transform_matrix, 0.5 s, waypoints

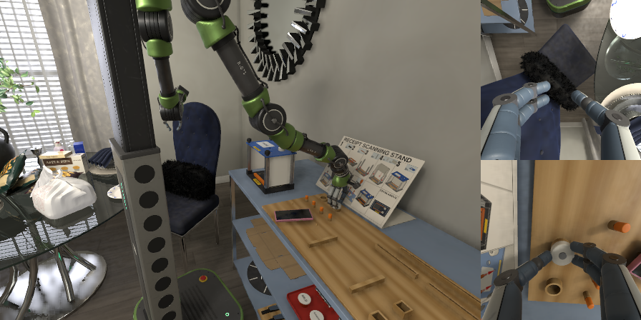R 603 -362 43, -5 0 -100, -100 1 5, 26, tips 0 -21 144, 12 22 146, -12 22 146. L 248 638 254, 0 0 -100, -93 37 0, 32, tips 0 25 145, 12 -25 146, -12 -25 147. Base. Camera -256 -867 582, 53 77 -34, 82 -57 -2
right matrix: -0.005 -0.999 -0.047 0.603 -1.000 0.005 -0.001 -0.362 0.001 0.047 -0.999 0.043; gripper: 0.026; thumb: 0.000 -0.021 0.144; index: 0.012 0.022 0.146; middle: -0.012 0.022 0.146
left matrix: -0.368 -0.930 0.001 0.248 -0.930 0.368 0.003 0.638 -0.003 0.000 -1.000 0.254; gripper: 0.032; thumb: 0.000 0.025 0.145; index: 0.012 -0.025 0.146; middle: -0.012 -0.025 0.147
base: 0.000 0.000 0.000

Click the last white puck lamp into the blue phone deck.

right matrix: 0.260 -0.964 -0.047 0.594 -0.966 -0.260 -0.007 -0.322 -0.006 0.047 -0.999 0.140; gripper: 0.011; thumb: 0.000 0.003 0.133; index: 0.012 0.001 0.139; middle: -0.012 0.002 0.139
left matrix: -0.368 -0.930 0.001 0.248 -0.930 0.368 0.002 0.638 -0.002 0.000 -1.000 0.254; gripper: 0.033
